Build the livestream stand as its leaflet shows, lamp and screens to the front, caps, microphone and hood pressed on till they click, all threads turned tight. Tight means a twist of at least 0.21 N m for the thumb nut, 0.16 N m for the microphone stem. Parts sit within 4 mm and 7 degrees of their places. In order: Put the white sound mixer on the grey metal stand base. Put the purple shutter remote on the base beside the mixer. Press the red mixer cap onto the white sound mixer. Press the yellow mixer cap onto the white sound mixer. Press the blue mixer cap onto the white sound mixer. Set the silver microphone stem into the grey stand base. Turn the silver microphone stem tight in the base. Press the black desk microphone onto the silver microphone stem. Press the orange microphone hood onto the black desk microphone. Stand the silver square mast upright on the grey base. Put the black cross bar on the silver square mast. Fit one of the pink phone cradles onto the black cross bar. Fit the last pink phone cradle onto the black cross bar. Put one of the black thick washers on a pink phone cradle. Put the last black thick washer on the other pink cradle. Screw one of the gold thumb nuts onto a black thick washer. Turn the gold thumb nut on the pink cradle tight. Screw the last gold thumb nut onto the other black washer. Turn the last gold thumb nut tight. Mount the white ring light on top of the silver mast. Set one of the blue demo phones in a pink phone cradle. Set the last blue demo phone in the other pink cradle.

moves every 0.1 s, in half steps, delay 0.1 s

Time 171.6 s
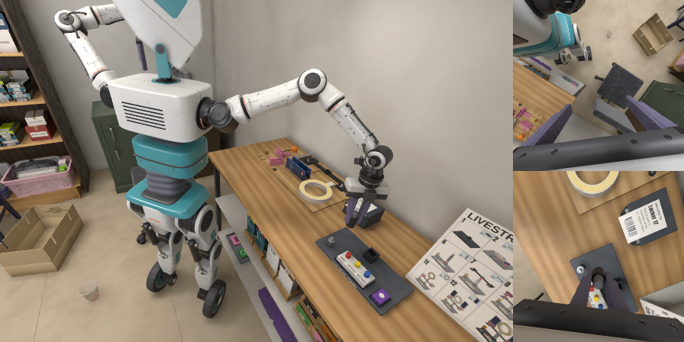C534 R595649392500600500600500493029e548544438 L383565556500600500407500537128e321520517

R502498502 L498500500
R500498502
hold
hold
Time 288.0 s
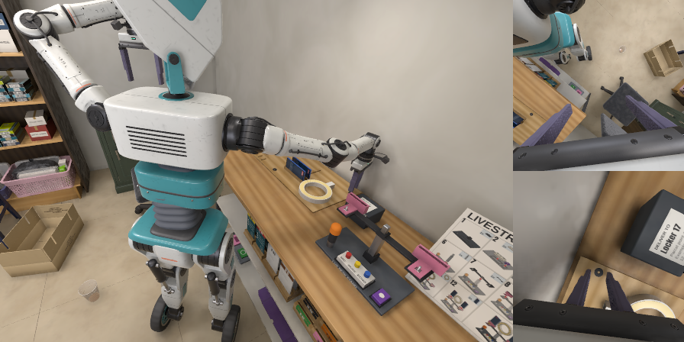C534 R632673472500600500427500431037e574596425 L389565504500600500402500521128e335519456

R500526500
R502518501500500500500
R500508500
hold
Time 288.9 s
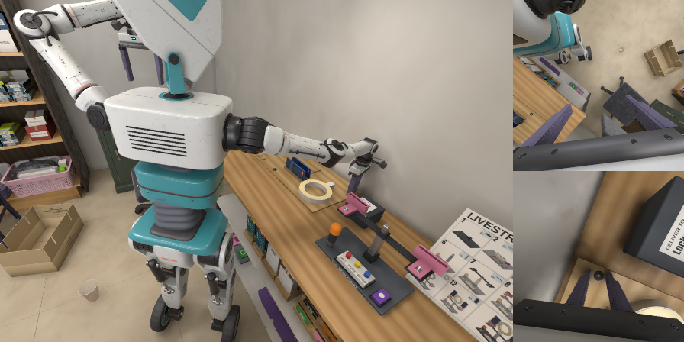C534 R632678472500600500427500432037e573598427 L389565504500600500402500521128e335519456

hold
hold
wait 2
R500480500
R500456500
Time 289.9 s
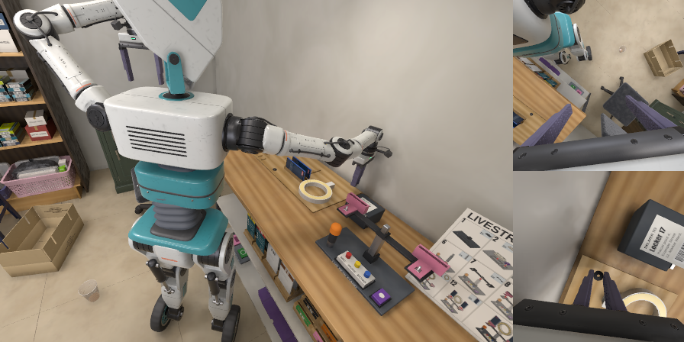C534 R632661471501600500427501432023e576593421 L389565504500600500402500521128e335519456

R495402465
R495408455500498500500
R495418439500496500500
R496428429499496502500
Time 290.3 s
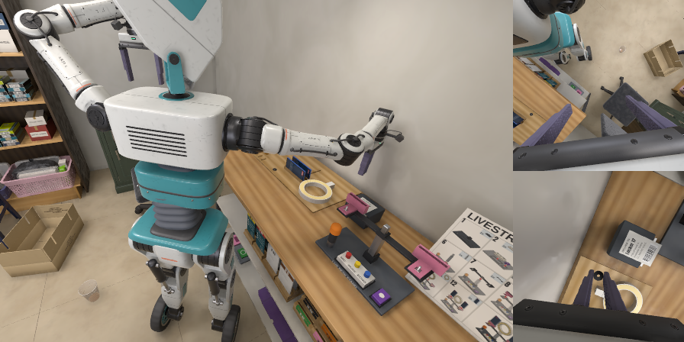C534 R631640462501600500428501430023e579585411 L389565504500600500402500521128e335519456

R494440417501496503500
R493450410501494503500
R492460405499494502500
R492472401499494502500
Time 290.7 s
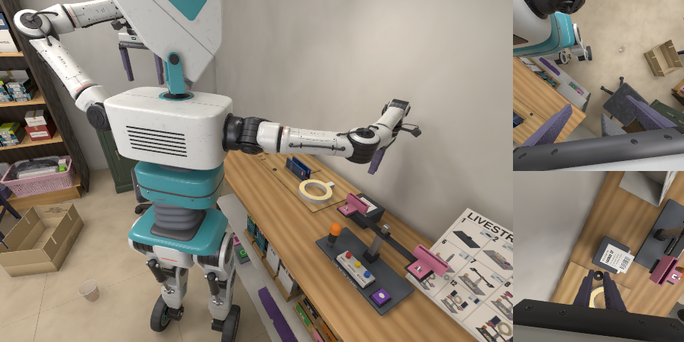C534 R630627443501600500431500427023e578572392 L389565504500600500402500521128e335519456

R492484397500494500500
R493490395502494501500
R492496397501494503500
R492500397499494502500
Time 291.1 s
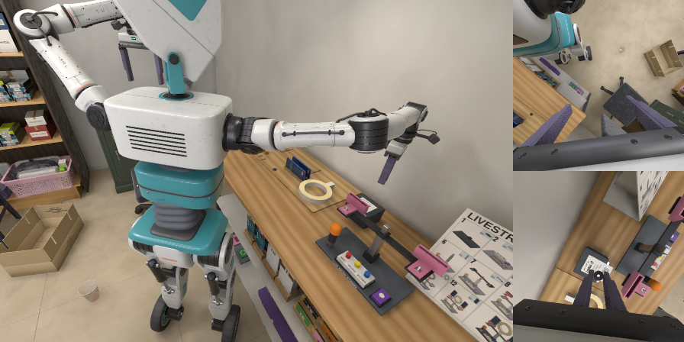C534 R628623420500600501435501424023e570554375 L389565504500600500402500521128e335519456

R493504395498494499500e464484446
R493504395498494499500e464492448
R494502397e465494455
R494502397499494502500
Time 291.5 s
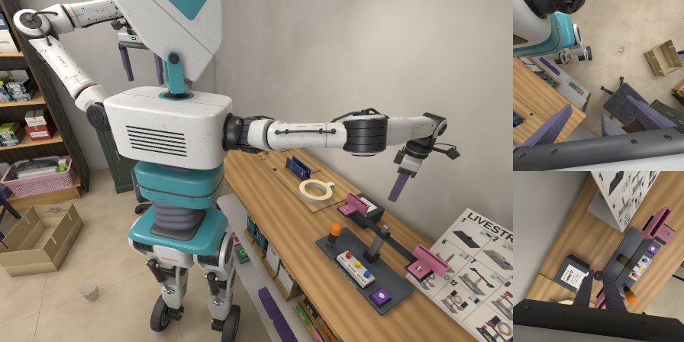C534 R627624397500600500438501422023e561550363 L389565504500600500402500521128e335519456

R493502395499494502500
R493502395498494499500
R492502397498494499500
R492504397500494500500e476514470
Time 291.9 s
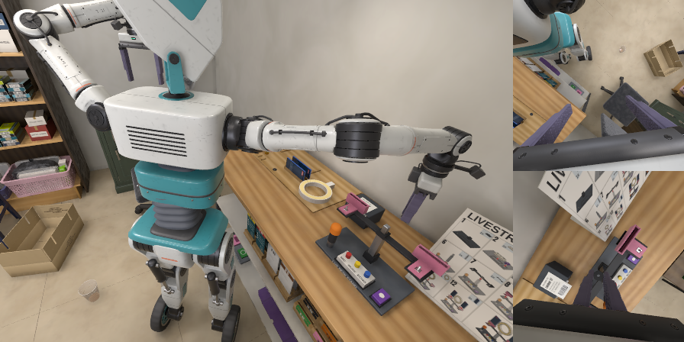C534 R625625373500600500442500419023e554549354 L389565504500600500402500521128e335519456

R495504395500494500500e479518474
R494506397497494501500e484512482
R493514408497496501500e487516486
R495526424498496499500
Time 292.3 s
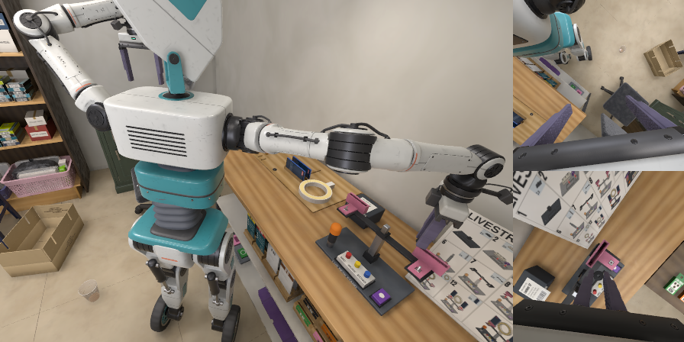C534 R623626350500600501445500416023e549552348 L389565504500600500402500521128e335519456

R497534455
R500534485
R501520498
hold
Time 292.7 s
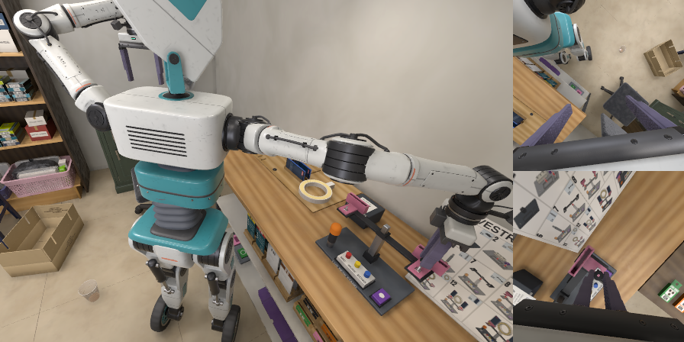C534 R623633342500600500447500415022e548557346 L389565504500600500402500521128e335519456

hold
R500500500
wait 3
R500502500
R500506500
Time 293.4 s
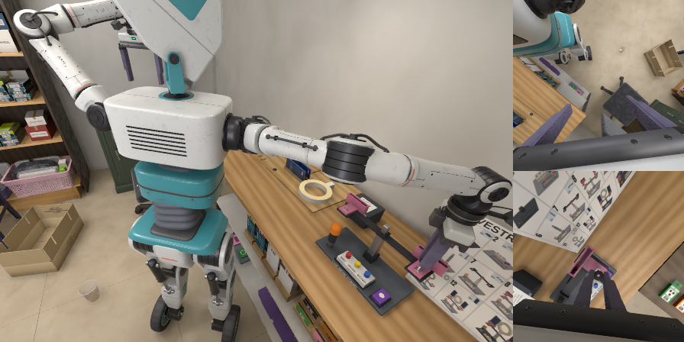C534 R623633342500600500447500415022e548557346 L389565504500600500402500521128e335519456

R501510503
R501512503
R500512500
R500512500
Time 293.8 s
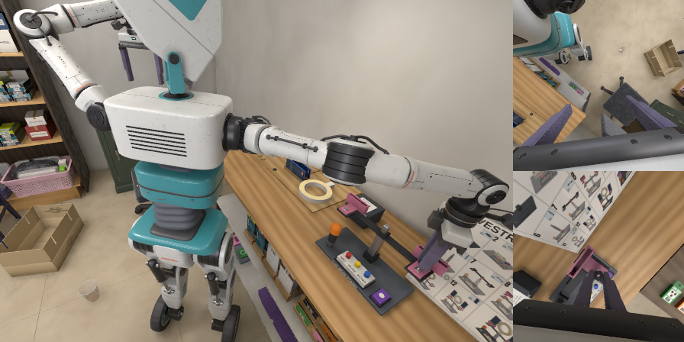C534 R623636343500600500447500415022e549558346 L389565504500600500402500521128e335519456

R500510500
R500510500
R500510500
R500510500
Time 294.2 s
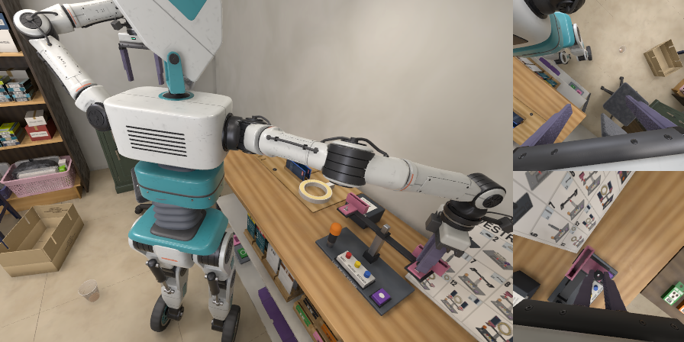C534 R623638343500600500447500415022e549559346 L389565504500600500402500521128e335519456

R500508500
R500508500
R500508500
R500508500
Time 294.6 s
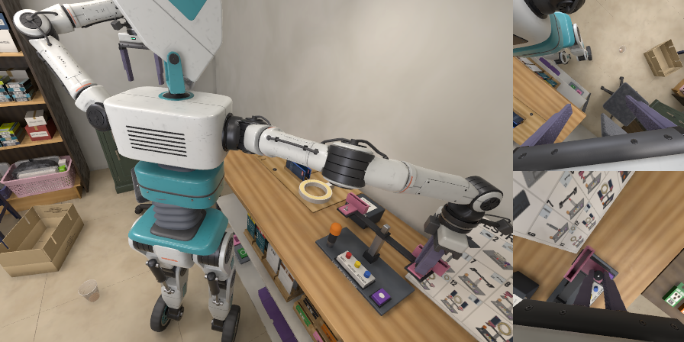C534 R623640343500600500447500415022e549560346 L389565504500600500402500521128e335519456

R500508500
R500508500
R500508500
R500508500
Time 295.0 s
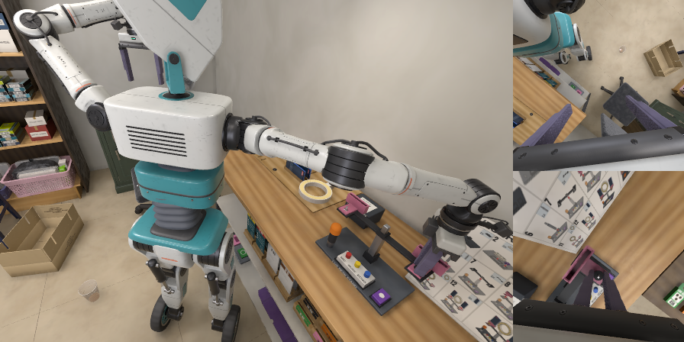C534 R623642343500600500447500415022e549560346 L389565504500600500402500521128e335519456

R500506500
hold
hold
R500500500500500500512
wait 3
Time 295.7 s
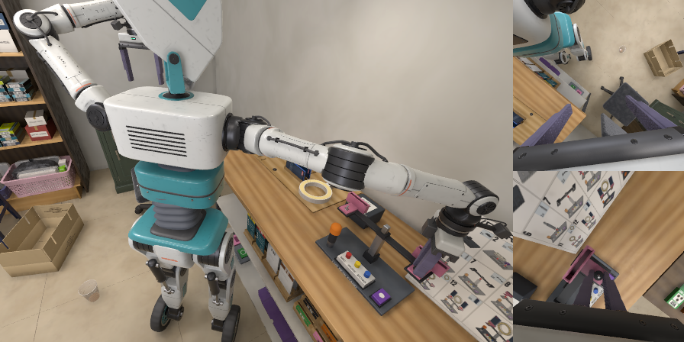C534 R623643343500600500447500415022e549561346 L389565504500600500402500521128e335519456

hold
hold
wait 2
R500480500
R499456502
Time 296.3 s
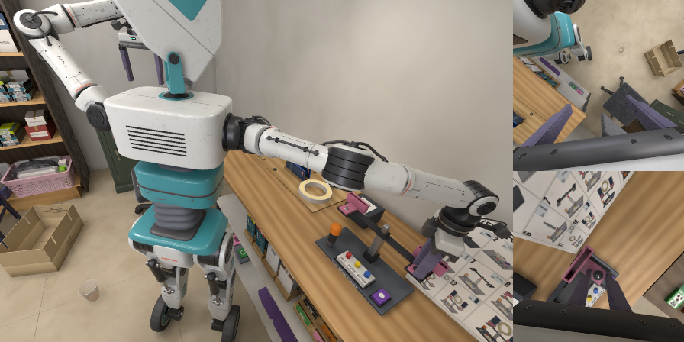C534 R623643343500600500447500415034e549561346 L389565504500600500402500521128e335519456

R495432513500498500500
R485420530e482464497
R471434557502496501500
R461462581502492501500
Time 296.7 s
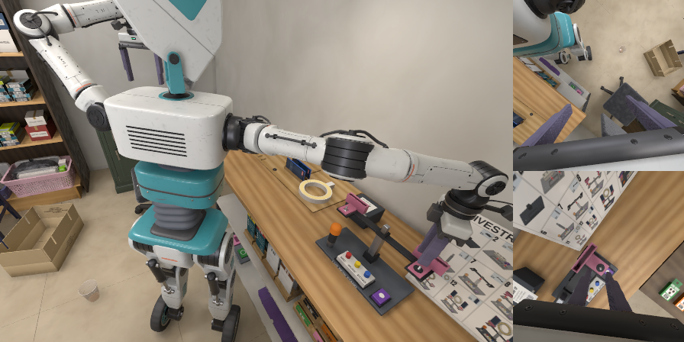C534 R622629346500600500447500415034e546554346 L389565504500600500402500521128e335519456

R456490594500492500500
R454508598500492500500
R454514598501492503500
R454516598501492503500e499494502
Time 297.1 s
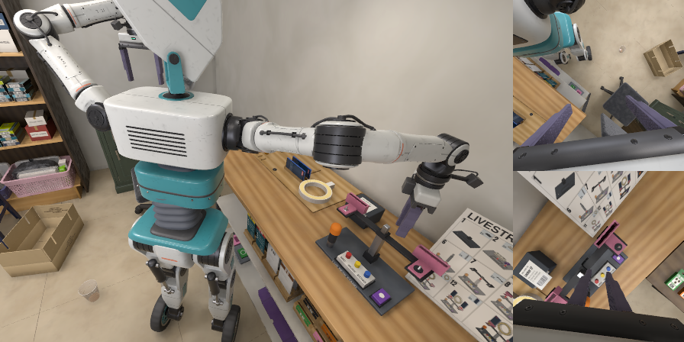C534 R612625365501600499453500412034e540547344 L389565504500600500402500521128e335519456

R454516598502490501500
R454516598502490501500
R455514596502492501500
R454514598502492501500
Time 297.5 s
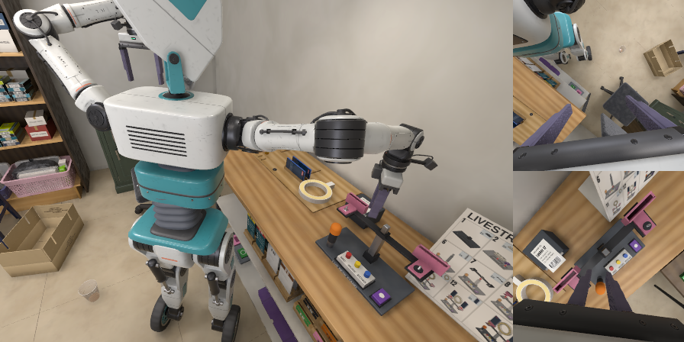C534 R602628387500600499459499409034e541545346 L389565504500600500402500521128e335519456

R452516597502492501500e530502521
R454516598502492501500
R455514596502492501500
R455514596501492503503
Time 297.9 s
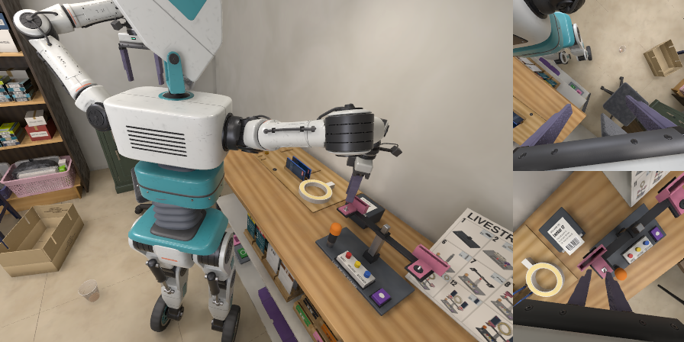C534 R591632409501600499465500406034e548544351 L389565504500600500402500521128e335519456

R454514598502492501500
R454516598502490501500e555524550
R453516595502490501500e557536555
R455514596502492501500
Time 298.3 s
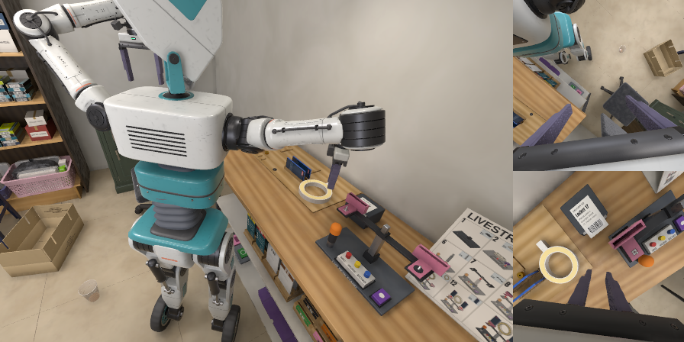C534 R581635431500600500471500404036e560547362 L389565504500600500402500521128e335519456

R455514596502492501500
R455514596500492500500
R454514598500492500500
R454516598502492501500
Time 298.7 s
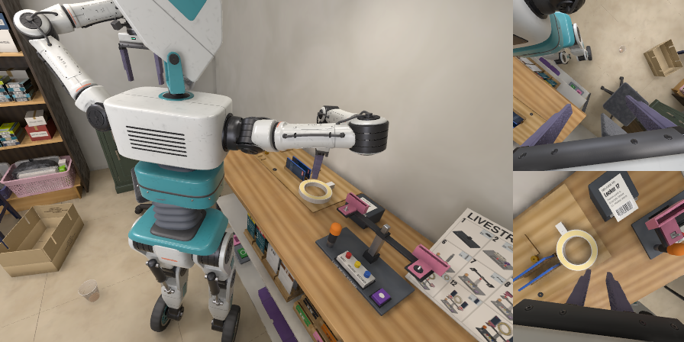C534 R571638452500600500477500403037e573558378 L389565504500600500402500521128e335519456

R454516598502492501500
R453514595500490500500
R452514597500490500500e499592610
R451514599503492499500
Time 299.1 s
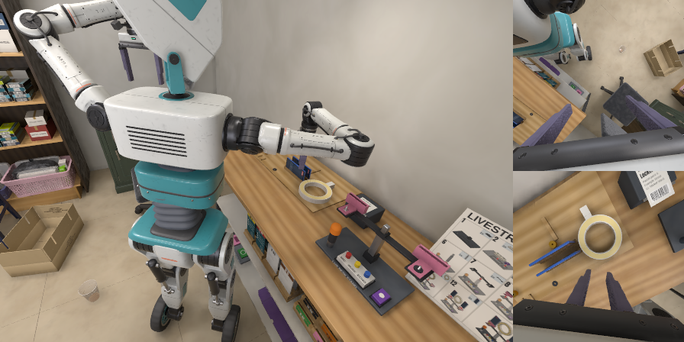C534 R561641474499600499484499401037e579581402 L389565504500600500402500521128e335519456

R452516597503492499500
R452518597500490500500
R454518598500490500500
R456526594503492499500e462516588
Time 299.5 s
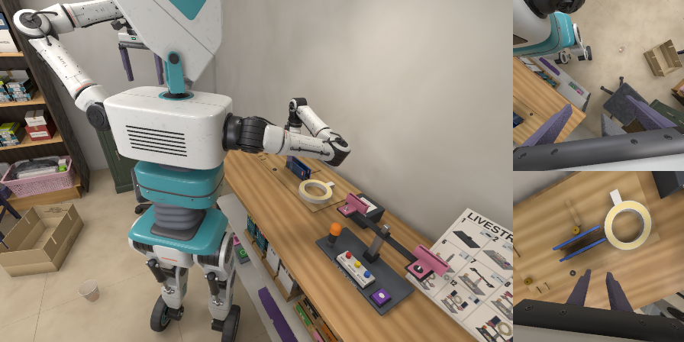C534 R550645496499600499490499400037e573595427 L389565504500600500402500521128e335519456

R460546583503492499500e466506570
R466564570503494499500
R476580551502496501500
R487588529
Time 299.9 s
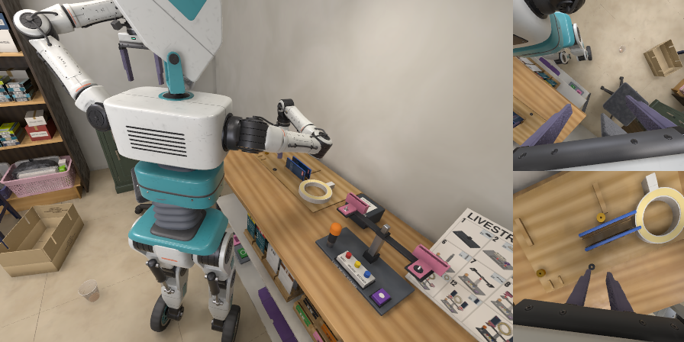C534 R541654514500600499496499400037e565599444 L389565504500600500402500521128e335519456

R495572513
R499550502
R501524498
R500508500
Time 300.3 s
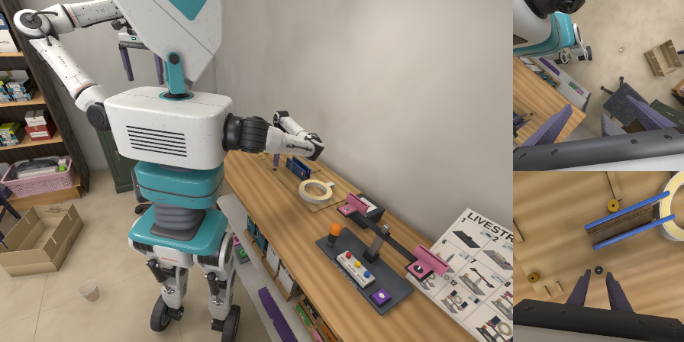C534 R539669518499600499497499400037e561605447 L389565504500600500402500521128e335519456

hold
hold
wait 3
R501510498501498498500
R501520498
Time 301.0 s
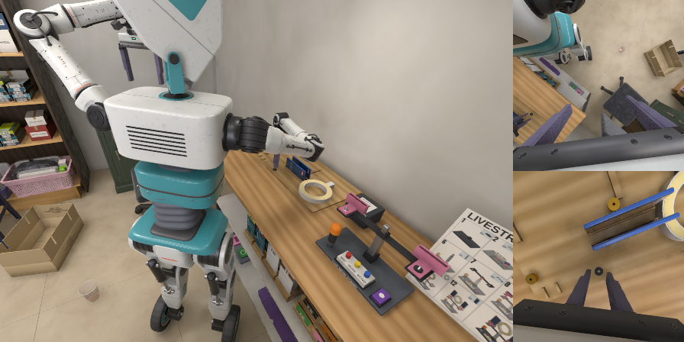C534 R539670518499600500497500400037e561605446 L389565504500600500402500521128e335519456

R499526497
R498528499
R500526500
R500518500502500501500
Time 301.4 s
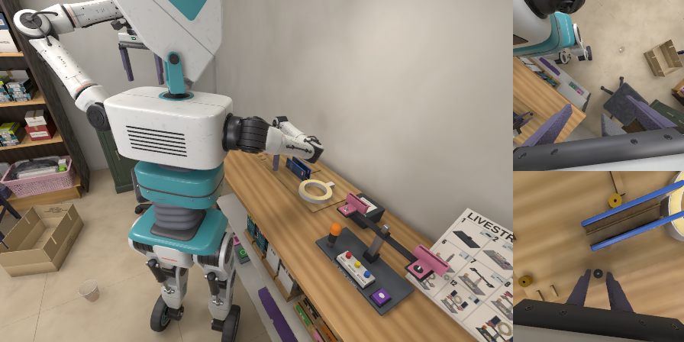C534 R539676518500600500498500400037e560607446 L389565504500600500402500521128e335519456

R500508500
hold
hold
R500500500500500500477
hold
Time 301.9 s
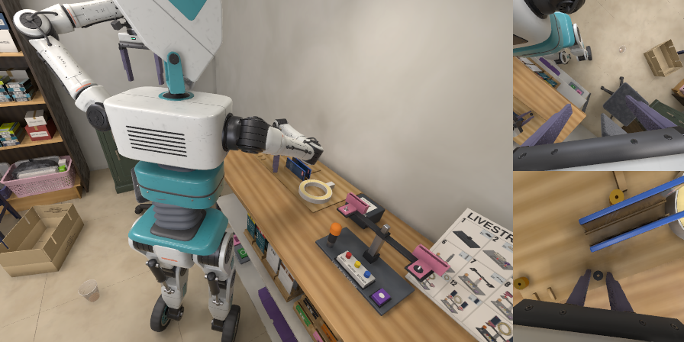C534 R539678518500600501498501400037e560608445 L389565504500600500402500521128e335519456

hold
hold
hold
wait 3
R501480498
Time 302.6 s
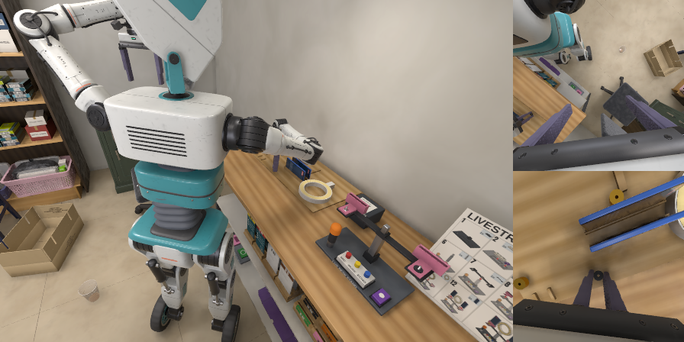C534 R539678518500600501498501400023e560608445 L389565504500600500402500521128e335519456

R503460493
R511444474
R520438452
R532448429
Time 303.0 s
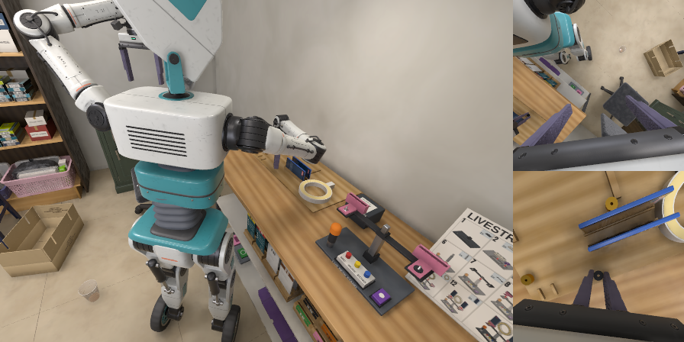C534 R540670515500600501498501400023e563605443 L389565504500600500402500521128e335519456

R539462414
R540468411
R541468409
R541468409497502501500
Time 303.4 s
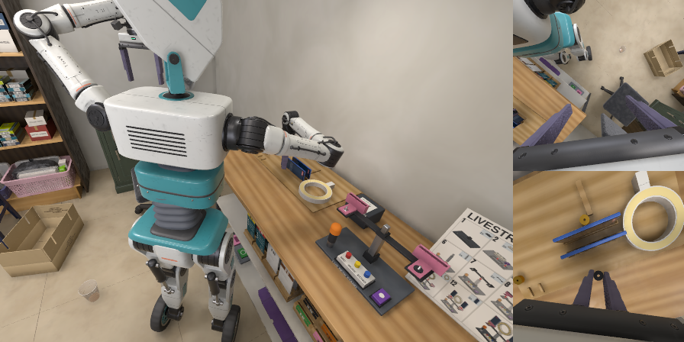C534 R548661498500600502498502400023e573598426 L389565504500600500402500521128e335519456

R541468409
R540468411
R540468411
R540468411
